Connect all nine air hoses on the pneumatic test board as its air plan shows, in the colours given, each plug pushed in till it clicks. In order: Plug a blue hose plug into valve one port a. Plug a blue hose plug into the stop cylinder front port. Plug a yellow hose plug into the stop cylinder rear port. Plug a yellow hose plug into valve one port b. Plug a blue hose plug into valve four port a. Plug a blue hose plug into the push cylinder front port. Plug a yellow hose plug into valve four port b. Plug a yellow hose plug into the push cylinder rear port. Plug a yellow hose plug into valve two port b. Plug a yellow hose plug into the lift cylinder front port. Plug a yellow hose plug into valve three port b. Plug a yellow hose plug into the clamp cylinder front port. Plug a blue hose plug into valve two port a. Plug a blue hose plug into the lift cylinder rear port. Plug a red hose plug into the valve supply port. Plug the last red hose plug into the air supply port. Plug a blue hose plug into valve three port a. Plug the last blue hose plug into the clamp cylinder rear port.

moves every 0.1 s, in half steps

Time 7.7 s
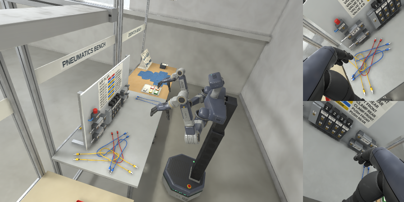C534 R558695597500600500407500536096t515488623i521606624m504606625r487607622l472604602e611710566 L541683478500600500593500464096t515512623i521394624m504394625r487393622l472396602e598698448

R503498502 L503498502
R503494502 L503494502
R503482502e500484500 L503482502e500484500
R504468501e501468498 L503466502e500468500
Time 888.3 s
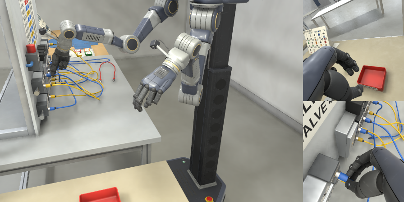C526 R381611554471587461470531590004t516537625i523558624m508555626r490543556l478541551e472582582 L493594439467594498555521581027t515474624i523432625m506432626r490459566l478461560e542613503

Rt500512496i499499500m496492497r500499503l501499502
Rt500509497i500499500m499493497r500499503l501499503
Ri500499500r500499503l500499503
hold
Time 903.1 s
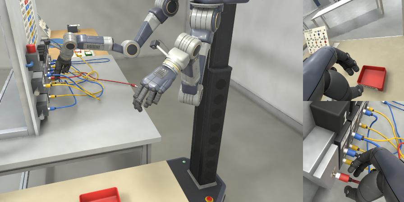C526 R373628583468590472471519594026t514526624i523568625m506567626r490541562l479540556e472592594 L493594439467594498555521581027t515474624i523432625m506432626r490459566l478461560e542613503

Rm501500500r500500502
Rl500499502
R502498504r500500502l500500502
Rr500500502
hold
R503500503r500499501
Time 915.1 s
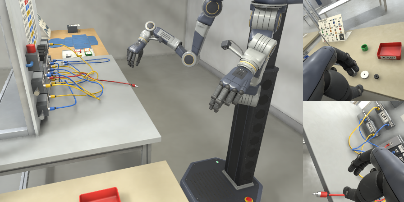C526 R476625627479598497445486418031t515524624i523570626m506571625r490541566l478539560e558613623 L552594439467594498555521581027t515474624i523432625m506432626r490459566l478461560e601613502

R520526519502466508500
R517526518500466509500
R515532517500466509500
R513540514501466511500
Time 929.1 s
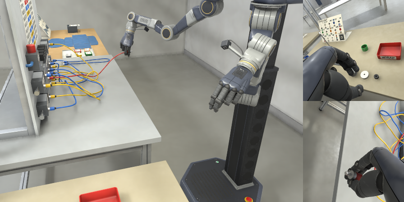C526 R459626690483595528479524405000t516544622i525551626m506548623r490543556l478542551e529584657 L552594439467594498555521581027t515474624i523432625m506432626r490459566l478461560e601613502

R475418494495522503500t501505499i497494498m500499500
R478416490494518501500
R479414488492518502500
R479416488492518502500t501507497
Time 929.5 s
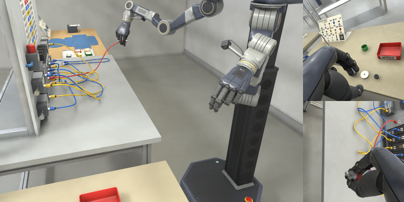C526 R453607688485596525465518408000t515542623i524551626m506549624r490543556l478542551e524577658 L552594439467594498555521581027t515474624i523432625m506432626r490459566l478461560e601613502

R479416488492518502500
R479416488492518502500
R484428490494514501500
R493462494498508501500
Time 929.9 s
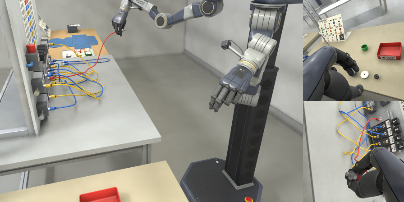C526 R449593686488597522455514412000t515543622i524551626m506549624r490543556l478542551e520568659 L552594439467594498555521581027t515474624i523432625m506432626r490459566l478461560e601613502

hold
hold
R503498501
hold
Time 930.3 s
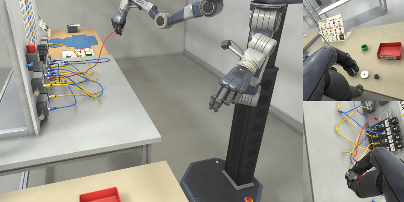C526 R449591686488597522454514412000t515542622i524551626m506549624r490543556l478542551e519567659 L552594439467594498555521581027t515474624i523432625m506432626r490459566l478461560e601613502

hold
R504498498
hold
hold
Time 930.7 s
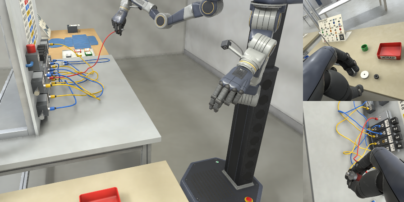C526 R449591686488597522454514412000t515542622i524551626m506549624r490543556l478542551e519567659 L552594439467594498555521581027t515474624i523432625m506432626r490459566l478461560e601613502

hold
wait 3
R516490473493512508500
R533482447487524515500t500507498
R541480437486528517500t500508497m500498498e515580442
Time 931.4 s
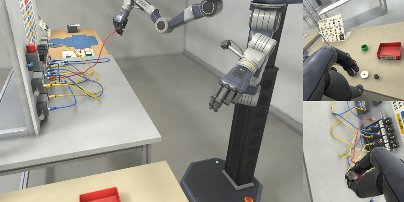C526 R452590680484597519446507416000t515542622i524551626m506549624r490543556l478542551e521576654 L552594439467594498555521581027t515474624i523432625m506432626r490459566l478461560e601613502

R542478432486528517500t500511496i498492497m500497498
R542478432486528517500t501514495i498491497m500496498
R542480434487528519500t502515494i497489495m499494497
R542480434489528518500t502516493i496488495m499492496
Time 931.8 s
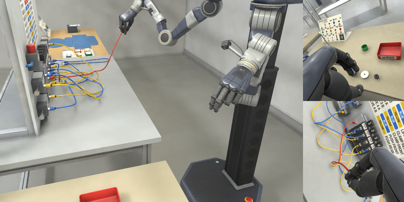C526 R459586668475596514431493428000t515544622i524549625m506549624r490543556l478542551e526591641 L552594439467594498555521581027t515474624i523432625m506432626r490459566l478461560e601613502

R541480431489528518500t502519491i496487494m499491495
R541478422487528519500
R543474412487526519500
R541472408488520517500i495493496
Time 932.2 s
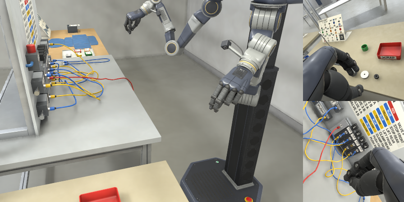C526 R468581649462592512419474448000t515548621i525546624m504546623r490543556l478542551e535602628 L552594439467594498555521581027t515474624i523432625m506432626r490459566l478461560e601613502

R539472407488514512500
R534474405486508509500
R529474405485502507500t503514493
R527472406485498505500
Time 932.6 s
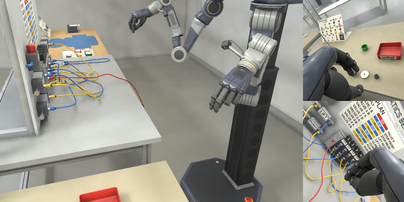C526 R474575630456590508418464456000t515549621i525547624m504546623r490543556l478542551e542607619 L552594439467594498555521581027t515474624i523432625m506432626r490459566l478461560e601613502

R526472404484494503500i496491496
R524476403485492500500
R524480403487492500500e503498463
R524484403488492499500e507498462
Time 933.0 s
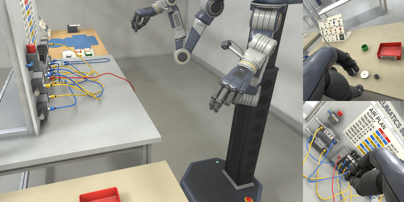C526 R480569606455589495420457457000t515549621i524548624m504546623r490543556l478542551e544607612 L552594439467594498555521581027t515474624i523432625m506432626r490459566l478461560e601613502

R523492401489494496500
R523504401492494493500
R521514402494496492500
R518522401497496488500
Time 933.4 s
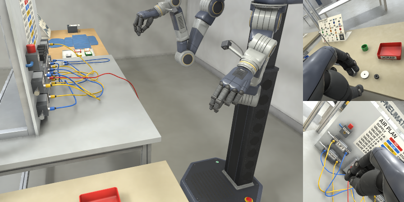C526 R485570583459590488420458457000t515549621i524548624m504546623r490543556l478542551e547607605 L552594438467594498555521581027t515474624i523432625m506432626r490459566l478461560e601613502

R517530404500498487500
R516538407502498486500
R517542408501498484500
R515544409501500482500
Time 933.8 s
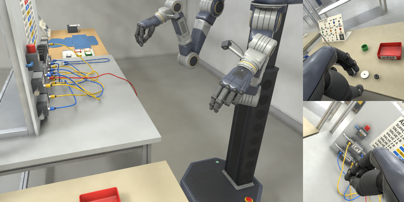C526 R488578562470595488416468455000t515549621i524548624m504546623r490543556l478542551e551607600 L552594438467594498555521581027t515474624i523432625m506432626r490459566l478461560e601613502

R514540415501500484500
R510524449
R504506485
hold
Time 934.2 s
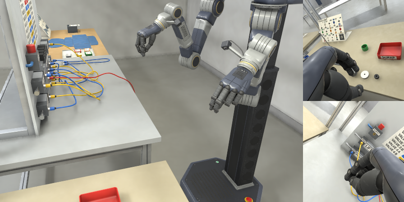C526 R490584549477597489414475455000t515549621i524548624m504546623r490543556l478542551e552607597 L552594438467594498555521581027t515474624i523432625m506432626r490459566l478461560e601613502

hold
hold
R502500504
hold
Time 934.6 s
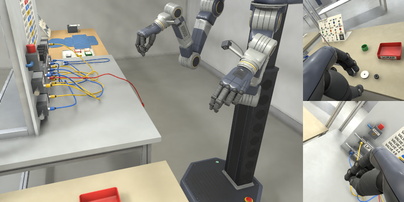C526 R490584550477597489414475455000t515549621i524548624m504546623r490543556l478542551e552607597 L552594438467594498555521581027t515474624i523432625m506432626r490459566l478461560e601613502

B501501500
B506505500
B516512500
B527519500
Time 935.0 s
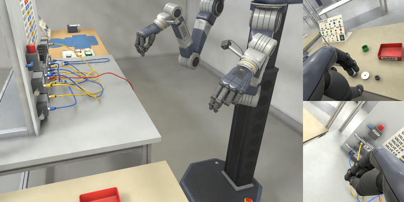C526 R489584548477597488415474455000t515549621i524548624m504546623r490543556l478542551e550607594 L551593436467594498555521581027t515474624i523432625m506432626r490459566l478461560e598613499

B536526500
B543532500
B548535500
B550536500
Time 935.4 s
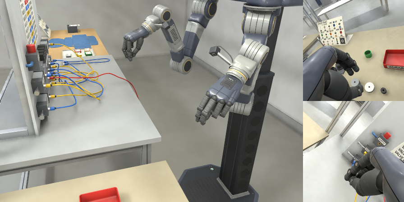C526 R475584528477597489414475455000t515549621i524548624m504546623r490543556l478542551e537607576 L537594417467594498555521581027t515474624i523432625m506432626r490459566l478461560e585613481

B550536501
B547534501
B541530500
B534525500
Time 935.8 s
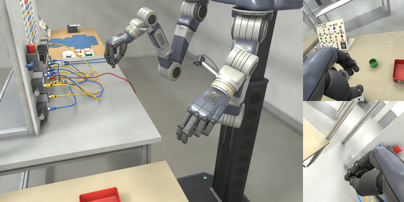C526 R460584507477597489414475455000t515549621i524548624m504546623r490543556l478542551e522607555 L522594396467594498555521581027t515474624i523432625m506432626r490459566l478461560e571613460

B525519500
B514511500
hold
hold
